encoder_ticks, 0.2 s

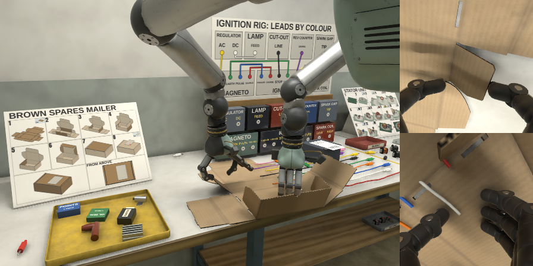R joints 82 15 -125 97 -54 -11 30, 430 -73 19, 0 0 -100, -77 64 0, 39, tips 0 -31 144, 23 26 145, 0 26 145, -23 25 145. L joints 82 22 -115 81 -56 -1 63, 545 107 51, 2 -10 -100, -5 99 -10, 48, tips 0 34 128, 23 -102 130, 0 -31 131, -23 -101 131. Torso joints 843. Base. Camera -200 496 416, 89 -38 -25, -39 -92 -1
2985,2219,631,3149,1429,1918,2389,39,0,-31,144,23,26,145,0,26,145,-23,25,145,2980,2295,737,2970,1413,2034,2761,48,0,34,128,23,-102,130,0,-31,131,-23,-101,131,843,0,0,2048

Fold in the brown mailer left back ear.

2969,2213,624,3128,1439,1917,2383,43,0,-31,145,23,30,147,0,30,147,-23,29,147,2983,2287,743,2970,1410,2038,2768,31,0,27,127,23,-102,130,0,-32,130,-23,-104,128,841,0,0,2048
